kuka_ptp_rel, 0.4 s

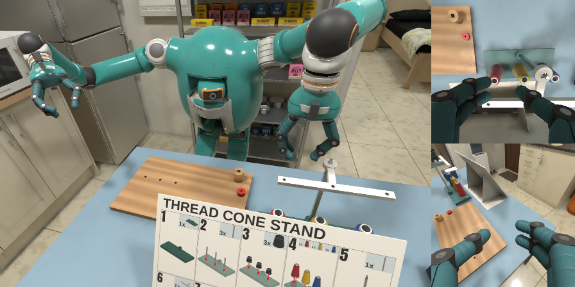R joints 56 70 3 100 103 -77 69, 556 -264 1127, 48 69 -53, 82 -57 0, 34, tips 0 -26 146, 12 25 147, -12 25 147. L joints 141 77 -116 78 -61 89 110, 542 360 1089, 2 0 -100, 3 100 0, 33, tips 0 26 145, 12 -24 146, -12 -24 146. Torso joints 433. Base. Camera 962 313 1409, -75 -27 -60, -30 95 -4

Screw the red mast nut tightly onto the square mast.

R: PTP_REL {A1 -0.07, A2 -0.02, A3 0.02, A4 -0.05, A5 0.01, A6 0.00, A7 -0.07}
L: PTP_REL {A1 -1.89, A2 -1.21, A3 -1.56, A4 14.20, A5 -1.23, A6 -9.65, A7 6.90}
L: GRIP(33.0)
